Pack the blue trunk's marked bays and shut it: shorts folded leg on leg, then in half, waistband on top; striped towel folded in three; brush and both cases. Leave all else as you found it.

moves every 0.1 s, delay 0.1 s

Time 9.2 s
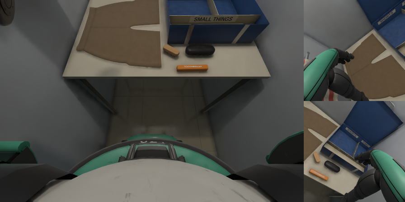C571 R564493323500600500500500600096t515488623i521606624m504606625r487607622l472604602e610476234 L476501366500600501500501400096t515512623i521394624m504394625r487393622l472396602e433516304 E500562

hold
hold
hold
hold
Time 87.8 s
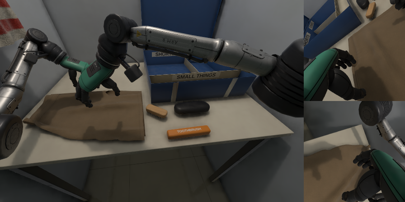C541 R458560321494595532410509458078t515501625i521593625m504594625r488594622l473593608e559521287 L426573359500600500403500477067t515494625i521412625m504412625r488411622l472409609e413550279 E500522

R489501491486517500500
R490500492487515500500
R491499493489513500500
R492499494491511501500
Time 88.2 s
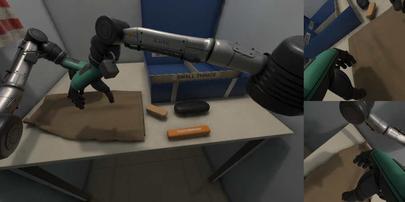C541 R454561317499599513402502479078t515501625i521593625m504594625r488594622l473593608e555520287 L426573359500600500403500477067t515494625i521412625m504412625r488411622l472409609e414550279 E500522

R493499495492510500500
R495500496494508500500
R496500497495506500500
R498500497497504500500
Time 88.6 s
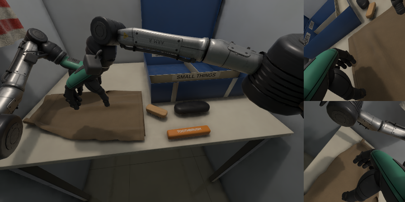C541 R451560315500600502400500492078t515501625i521593625m504594625r488594622l473593608e553520287 L426573359500600500403500477067t515494625i521412625m504412625r488411622l472409609e414550279 E500522

R499499498498502500500
hold
hold
R494507499i500499500m500499500r500499500l500498501 L500503500t500501500
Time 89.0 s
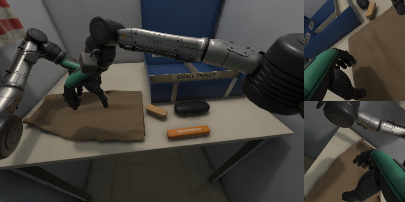C541 R451560314500600500400500495078t515501625i521593625m504594625r488594622l473593608e552520287 L426573359500600500403500477067t515494625i521412625m504412625r488411622l472409609e414550279 E500522

R488514499500499500500r500495500 L500506500500501500500
R485518499t500509501i500495501m500497500l500498501 L499508500
R485517500501499500500t500502500i500498500m500498500r500498500 L499507500500501500500
R486517500501498500500t500503500i500498500r500499500 L500507500500501500500
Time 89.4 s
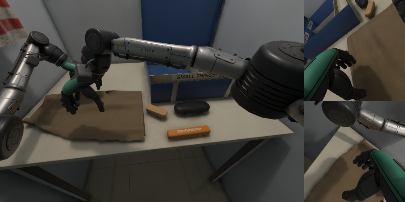C541 R446566314500600500400500494071t515505625i521590626m504592625r488590622l473591608e549522287 L426575359500600500402500478068t515495625i521412625m504412625r488411622l472409609e414550279 E500522

R486516499t501514500i500492500m500495500 L500507500500502501500
R486516499500499501500t500499500i500501500m500499500 L500507500
R485517499500499501500t500508500i500495500m500496500 L500507500500501500500
R485517499t500493499i500503499m500501500 L500508500500501500500
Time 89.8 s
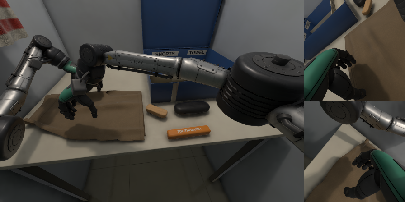C541 R440573313500600500400500491063t515510625i521587626m504589625r488589622l473591609e542526287 L426578359499600500402500480068t515495625i521412625m504412625r488411622l472409609e414551279 E500522

R485517499501499500500t500495499 L500507500500501500500
R486516499501498500500i500503500m500501500 L500507500500501500500
R487516499 L500507500500501500500
R491513499 L500507499500501500500
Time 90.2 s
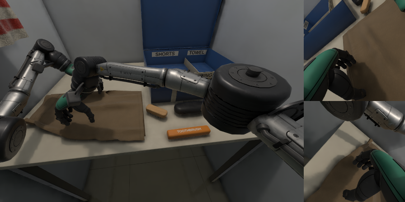C541 R434580313500600500401500489068t515505624i521589625m504589625r488589622l473591609e536530286 L426582359500600500402500482068t515495625i521412625m504412625r488411622l472409609e414551279 E500522

R497509500 L500506499
R500507500 L500506500
R501507500 L500506500
R500507500 L500506500
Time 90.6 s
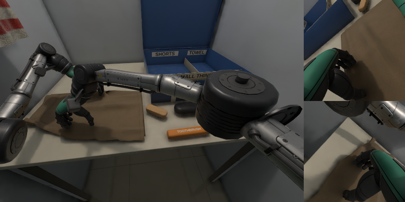C541 R433585313500600500401500489069t515505624i521588626m504589625r488589622l473591609e533532285 L426585359500600500402500483068t515495625i521412625m504412626r488411622l472409609e414553279 E500522

R500506500 L500505500
R500506500 L500506500
R500506500 L500506499
R500504500 L500504499
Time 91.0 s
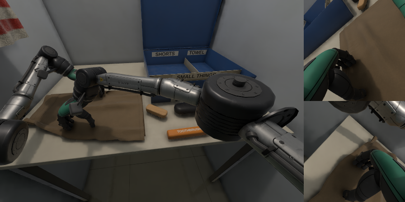C541 R433587313500600501401500489069t515505624i521588626m504589625r488589622l473591609e533534285 L426587359500600500402500483068t515495625i521412625m504412625r488411622l472409609e415553279 E500522

hold
hold
R500502499 L500501500
R500503500 L500502500m500499500
R500503500 L500503500
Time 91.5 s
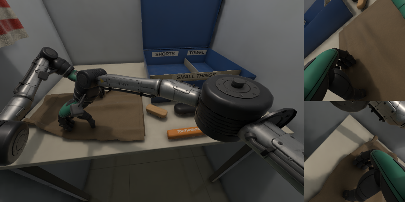C541 R432588313500600501401500489069t515505624i521588626m504589625r488589622l473591609e533534285 L426588359500600500402500483068t515495625i521412625m504412625r488411622l472409609e415554278 E500522

R500504500t500501500 L500504500i500499500
hold
Lm500499500
Lt500500499
hold
Rt500504500i500498499m500497500r500497500l500497501 Lt500498500i500503500m500503500r500503500l500505501
R500504500t500506500i500496499m500495500r500495500l500495501 L500504500t500493500i500505500m500505500r500505500l500507501
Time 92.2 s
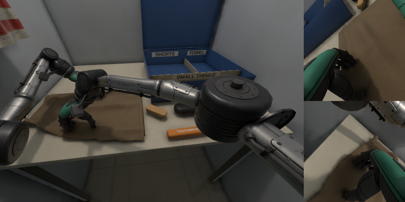C541 R432589314500600501401500489069t515504624i521588626m504588625r488589622l473591609e532535285 L426588359500600500402500483069t515495624i521412625m504411625r488411622l472409609e415554279 E500522

R501505500i500495500r500495500 L500505500i500505500r500505500
Rt500507500i500493500m500495500r500495500l500497500 Li500505500m500505500r500505500l500504500
Rm500495500r500495500l500497499 Lt500494500i500505500m500505500r500505500l500503500
Rt501507500i500494500m500495500r500495500l500497500 Li500505500m500505500r500505500l500503500
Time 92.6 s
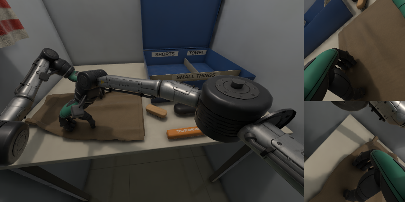C541 R432589314500600501401500489063t514506624i521584625m504584625r488583622l473585610e533535285 L426589359500600501402500483061t515491624i521416625m504416625r488416621l473417610e414554279 E500522

Ri500495501m500496501r499495500l500496500 Lt500494500i500505500m500505500r500505500l500503500
Rt501506501i500495501m500496501r499495500l500495500 Li500505500r500505500l500503500
Rt501506500i500495500m500495500r500495500 Lt500495500i500505500m500504500r500505500l500503500
Rt501506501i500495500m500495500r500495500l500496500 Lt500495500i500505500m500504500r500505500l500503500
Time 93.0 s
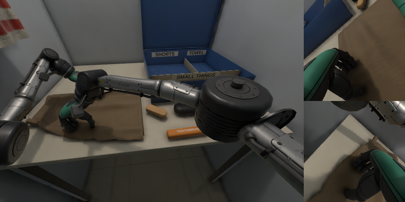C541 R432589313500600501401500489055t514509624i521579626m504580625r487577622l473580609e533535285 L426589359500600501402500483053t515488624i521420625m504420625r488422622l472421610e414554279 E500522

Rt501506500i500494500m500495500r500495500l500496500 Lt500495500i500505500m500504500r500505500l500503500
Rt501506500i500494500m500495500r500495500l500496500 Lt500495500i500505500m500504500r500505500l500504500
Ri500493500m500495500r500495500l500496500 Lt500495500i500505500m500504500r500505500
Rt501506500i500493500m500495500r500495500l500496500 Lt500495500i500505500m500504500r500505500l500504500
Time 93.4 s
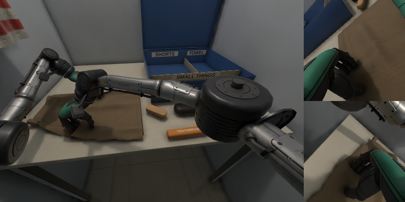C541 R432589314500600501401500489048t514511624i521574626m504575625r487570622l473575609e533535285 L426589359500600500402500483047t515486624i521424625m504424625r488427622l472425610e414554279 E500522

Rt501506500i500493499m500495500r500495500l500495500 Lt500495500i500505500m500504500r500505500l500504500
Rt500507500i500492499m500495500r500495500l500495500 Lt500495500i500505500m500504500r500505500l500504500
Rm500495500r500495500l500495500 Lt500495500i500505500m500504500r500505500l500505500
Rt501507500i500495500m500496500r500495500l500495500 Lt500495500i500505500m500504500r500506500l500505500
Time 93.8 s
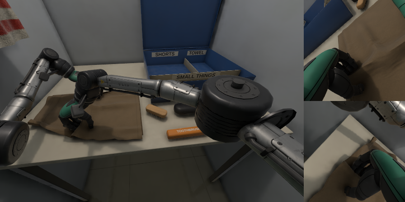C541 R432589313500600501401500489039t514514624i521567625m504569625r487564622l473569609e533535285 L426588359500600500402500483040t515483624i521428625m504429625r488433622l472430610e414554279 E500522

Rt501507500i500495500m500496500r500495500l500495500 Lt500494500i500505500m500504501r500506500l500506500
Rt501508500i500495500m500496500r500495500l500495500 Li500506500m500504501r500506500l500506500
Rt501508500i500494500m500496501r500495500l500495500 Lt499494500i500506500m500505500r500506500l500506500
Rt501509500i500494500m500496501r500494500l500495500 Lt499493500i500506500m500506500r500506499l500506500
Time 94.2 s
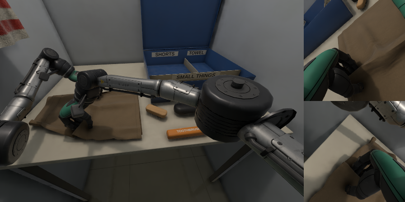C541 R432589314500600501401500489030t514518625i521562626m504563625r487558622l472562609e533535285 L426588359500600500402500483032t516480625i521433626m504433626r488440622l472437610e414554279 E500522

Rt501504500i500493500m500495500r500494500l500494500 Lt499493500i500507500m500505500r500506499l501506500
Ri500492499m500494499r500494499l500494500 Lt500492500i500508500m500505500r500506499l501506499
Ri500492499m500494500r500493499l500494500 Lt500491499i500509499m500506499r500505500l500506499
Ri500492498m500495500l500494500 Lt500496499i500504499m500506500r500505500l500505500
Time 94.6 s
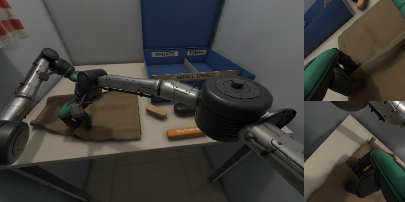C541 R432588314500600501401500489021t515521625i521555626m504558625r487552622l472555609e532535285 L426588359500600501402500483023t515476625i521437627m504439626r488446622l473445609e414554279 E500522

Ri500493498m500495500 Lm500505500r500506500l500504500
Rm500494500 Lm500506500
Rm500495500r501499500 Lm500506499
Rt500508499i500501500m500499499 Lm500504499
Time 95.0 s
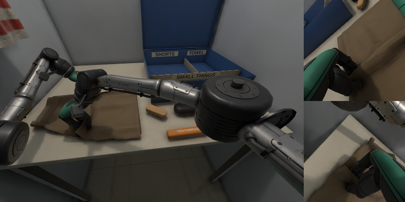C541 R432588314500600501401500489014t515521625i521549625m504552626r487547622l472549610e532535285 L426588359500600501402500483018t516476625i521441626m504444626r487452622l472451609e414554279 E500522

Rt502522496i499494498m501496498 Lt500482496i500508497m501504497r500498499l500497500
Rt503535490i498487494m501493496 Lt502469490i499515494m501507496
Rt505541484i498481491m501490495 Lt503461484i499518492m501509495
R499506500t504539484i496482491m501489495
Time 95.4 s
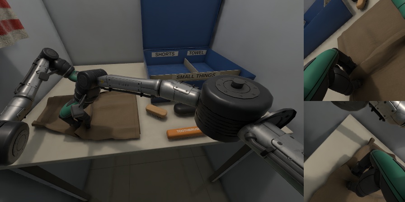C541 R433588314500600501401500489006t515527625i523547625m504550625r488547622l472549609e533535285 L426588359500600500402500483006t517468624i520446624m504447624r487451621l472449609e414554279 E500522

Li500516493m501509496r500501500l500501500
Rt505538483i497482490m501490495 Lt503469486m500510496r500502500
R500503500t505539483m501489495 L499502501i499517493m500510496l500502500
R500498500500500500500 L499498501500500500500t502468485m500511495r501503500
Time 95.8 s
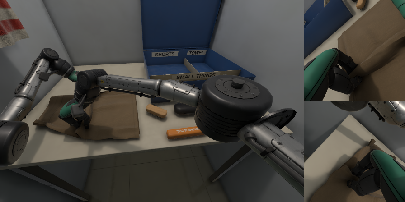C541 R432588314500600501401500489003t515529624i521548625m504548625r488547622l472549609e532535285 L426588359500600501402500483003t517465623i523447624m504448625r487450622l472449609e414554279 E500522

R500493500501500500500i497480490 L499493500501500500500t502467485l500502500
R500489499 L500489500i492513494m502512495
R500487498501500501500 L500487499502500500500i492514494
R500486498501500501500 L501486499t501467484i493516493
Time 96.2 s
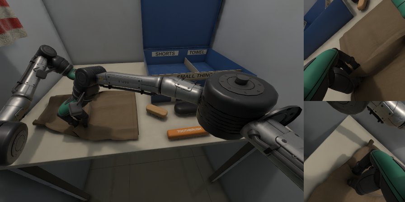C541 R433586313500600502401500489002t515532624i522549625m506549626r488548622l472549610e534533285 L426586359500600501402500483002t519465623i527448624m503448625r488451622l472451609e414554278 E500522

R500487499501500500500 L500488499501500501500t501467484m499512494
R500488499502500500500 L500487500501500501500i495519492m499512494
R500488499 L500488500502500500500t502467484i503521491
R501487499501500500500 L501487500m502512494
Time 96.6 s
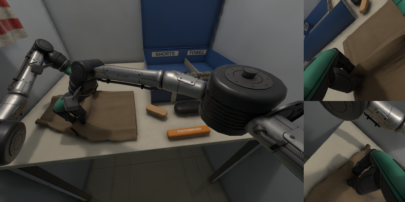C541 R433580313499600504401500489002t515532624i522549625m506549626r487548622l472549610e534530285 L426580359499600503401499483001t518464623i518446626m503449626r488452622l472451609e413553278 E500522

R502485500502500501500 L502486500502500500500
R503483500503501502500 L503483500503500501500
R504481499503501502500 L504482499504500501500i500521491
R505481499503501502500 L505481499504500501500
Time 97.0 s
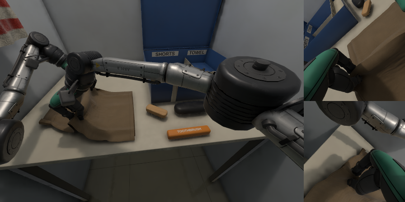C541 R433574313498600507401499489002t515532624i522549625m506549626r487548622l472549610e537526286 L427574359499600507401500483001t519464624i519446626m506449626r488452622l472451609e413553278 E500522

R505481499503501503500 L504482500504500501500
R504481499503501503500 L504481500504500500500t500466483i498521490m499513493
R504480500503502502500 L504481500505500500500
R504481499503501502500 L504481499505500501500
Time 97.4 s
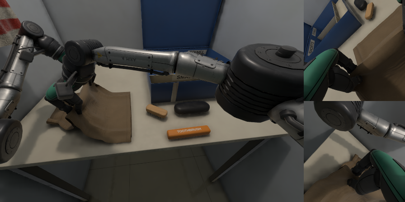C541 R435566313494599511401495491002t515532624i522549625m506549627r487548622l472549610e541522286 L428566359498599513401500483001t520465624i521447626m507449626r488452622l472451609e412552278 E500522

R505480500503501502500 L504481499504500501500
R505481499503501503500 L505481500504500501500
R504485500 L504485500503500500500
R502493499
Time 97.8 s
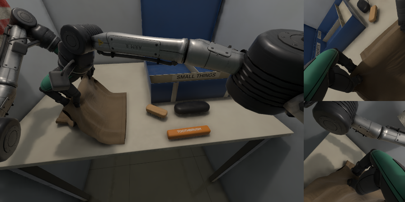C541 R437559314491598516401492492002t515532624i522549625m506549627r487548623l472549610e545518286 L430558359497598519401500483001t520465624i521447626m509450626r488452622l472451609e412551278 E500522

R500498499
hold
hold
hold
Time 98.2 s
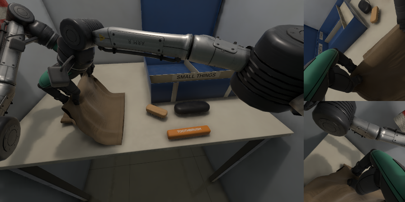C541 R437557314491598516401492492002t515532624i522549625m506549627r487548623l472549610e546517286 L431557359497598520401501483001t520465624i521447626m508450626r488452622l472451609e412551278 E500522

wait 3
R504489502502500501500 L502489503503499500500
R508478505503500502500 L504478505505498501500
R510471507503500502500 L506472506507498501500
R510472506503500502500 L506473506506498500500
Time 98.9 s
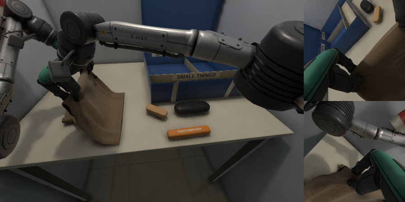C541 R439553315489598518401491492002t515532624i522549625m506549627r487548623l472549610e547516286 L431553361497597523402501481001t520465624i521447626m508450626r488452622l472451609e413549279 E500522

R509473506503499502500 L505474506506498500500
R509473507503499502500 L505473506506498500500
R509473507502500502500 L505473506507498500500
R509473506502500502500 L505473506506498500500
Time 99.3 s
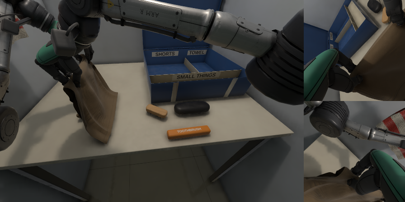C541 R442542318486597522401488490002t515532624i522549625m506549627r487549623l472549610e550512285 L434542363496595531402502479001t520465624i521447626m508450626r488452622l472451609e414544280 E500522

R509472506503500502500 L505474507506498501500
R510473506503499502500 L505474507506498501500
R510475508502499503500 L506477508506498501500
R511478509502499503500 L506479509505497501500
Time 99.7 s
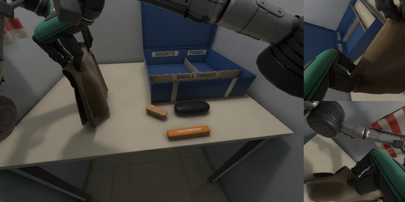C541 R446531321483595525402485489002t515532624i522549625m506549627r487549623l472549610e552509284 L436531367494592539403504476001t520465624i521447626m508449626r488452622l472451609e416539282 E500522

R512479510502499503500 L506480510504497502500
R512479510501499503500 L506480509504497502500
R511479510501499503500 L507481509504496502500
R511480510501499503500 L506481510504496502500
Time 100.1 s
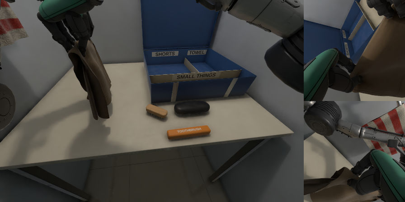C541 R450522326478594527403481487002t515532624i522549625m506549627r487549623l472549610e555508284 L438522370491590543404503473001t520465624i521447626m508449626r488452622l472451609e419532283 E500522

R511479510502499503500 L507480510504497502500
R512479510502499503500 L506480510504497502500
R512479510501499503500 L506481509504496502500
R512479510501499503500 L506481509504496501500
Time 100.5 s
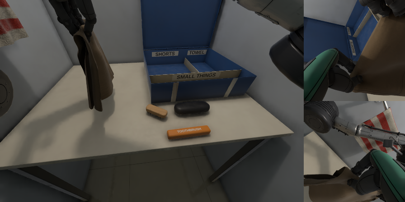C541 R454514331474592528404477485002t515532624i522549625m506549627r487549623l472549610e555507284 L441514374486587547405502469001t520465624i521447626m508449627r488452622l472451609e423525284 E500522

R512479510502499503500 L506481510504496501500
R511480509502499502500 L506482510504497502500
R507487505501499501500 L504488506
L501495502
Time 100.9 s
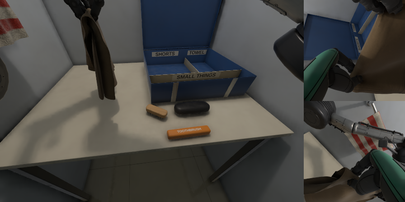C541 R459506335469591529405474483002t515532624i522549625m506549627r487549623l472549610e555506283 L443506378482585550407502464001t520464624i521447626m508449627r488452622l472451609e427516284 E500522

hold
hold
hold
hold
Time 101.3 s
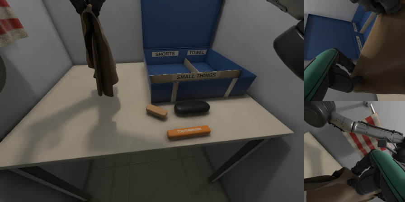C541 R459505336469591529405473482002t515532624i522549625m506549627r487549623l472549610e554506283 L444505379482584551407502464001t520465624i521447626m508449627r488452622l472451609e428515284 E500522

hold
hold
hold
hold
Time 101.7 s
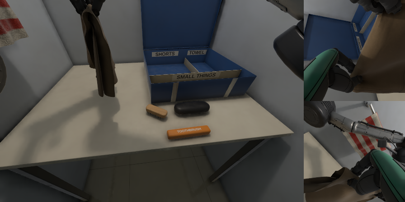C541 R459505336469591529405473482002t515532624i522549625m506549627r487549623l472549610e554506283 L444505379482584551407502464001t520464624i521447626m508449627r488452622l472451609e428515284 E500522

hold
hold
hold
hold
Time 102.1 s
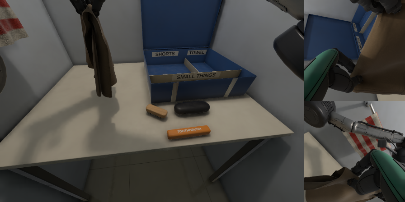C541 R459505336469591529405473482002t515532624i522549625m506549627r487549623l472549610e554506283 L444505379482584551407502464001t520464624i521447626m508449627r488452622l472451609e428515284 E500522

hold
hold
hold
hold
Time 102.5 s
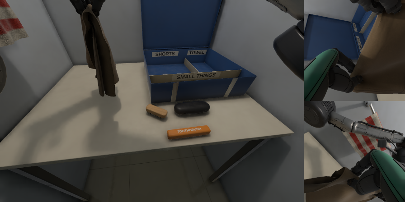C541 R459505336469591529405473482002t515532624i522549625m506549627r487549623l472549610e554506283 L444505379482584551407502464001t520464624i521447626m508449627r488452622l472451609e428515284 E500522

hold
hold
hold
hold
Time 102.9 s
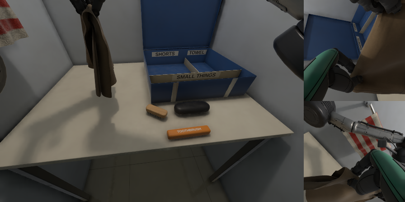C541 R459505336469591529405473482002t515532624i522549625m506549627r487549623l472549610e554506283 L444505379482584551407502464001t520464624i521447626m508449627r488452622l472451609e428515284 E500522

hold
hold
hold
hold
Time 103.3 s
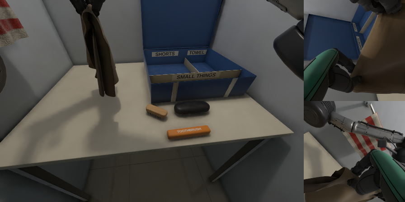C541 R459505336469591529405473482002t515532624i522549625m506549627r487549623l472549610e554506283 L444505379482584551407502464001t520464624i521447626m508449627r488452622l472451609e428515284 E500522

hold
hold
hold
hold
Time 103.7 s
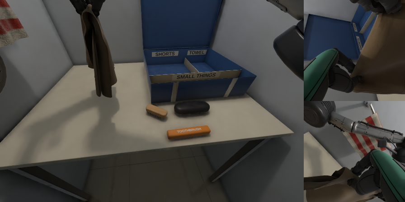C541 R459505336469591529405473482002t515532624i522549625m506549627r487549623l472549610e554506283 L444505379482584551407502464001t520464624i521447626m508449627r488452622l472451609e428515284 E500522

hold
hold
hold
hold
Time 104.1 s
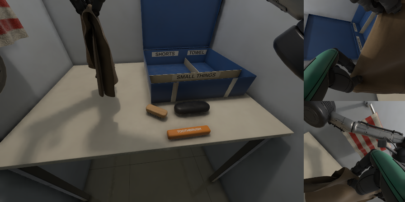C541 R459505336469591529405473482002t515532624i522549625m506549627r487549623l472549610e554506283 L444505379482584551407502464001t520464624i521447626m508449627r488452622l472451609e428515284 E500522

hold
hold
hold
B502500499
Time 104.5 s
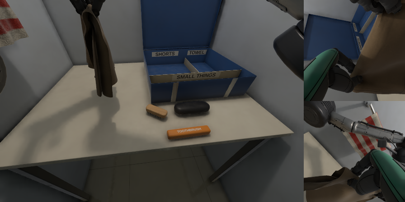C541 R459505336469591529405473482002t515532624i522549625m506549627r487549623l472549610e554506283 L444505379482584551407502464001t520464624i521447626m508449627r488452622l472451609e428515284 E500522

B506499497
B511498494
B516497491
B520497489
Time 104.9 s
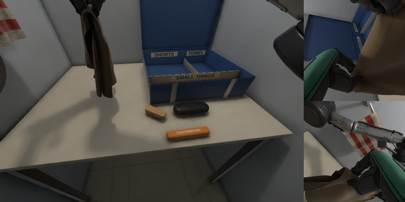C541 R459505336469590529405473482002t515532624i522549625m506549627r487549623l472549610e555506284 L444504379482584551407502464001t520464624i521447626m508449627r488452622l472451609e428515284 E500522

B523496487
B526495486
B529495484
B532495483
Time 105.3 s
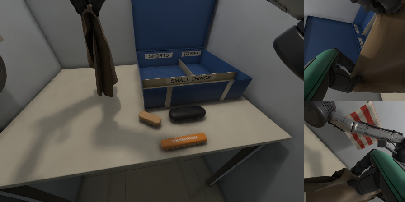C541 R459505336469591529405473482002t515532624i522549625m506549627r487549623l472549610e555506283 L444505379482584551407502464001t521464624i521447626m508449627r488452622l472451609e428515284 E500522

B533494482
B534494482
B534494481
B534494481
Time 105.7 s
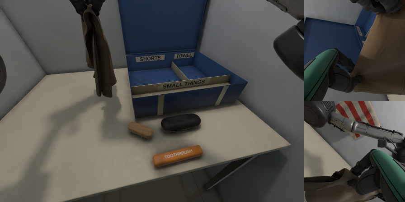C541 R459505336469591529405473482002t515532624i522549625m506549627r487549623l472549610e554506283 L444505379482584551407502464001t521464624i521447626m508449627r488452622l472451609e428515284 E500522

Lt499466484 B533494481
B532494483
B529495484
B526495485
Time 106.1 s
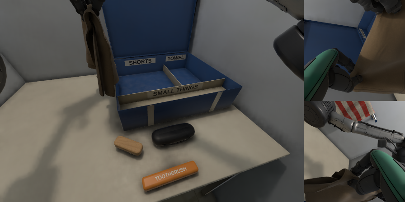C541 R459505336469591529405473482002t515532624i522549625m506549627r487549623l472549610e554506283 L444505379482584551407502464001t521464624i521447626m508449627r488452622l472451609e428515284 E500522

B523496487
B520497489
B516497491
B512498494
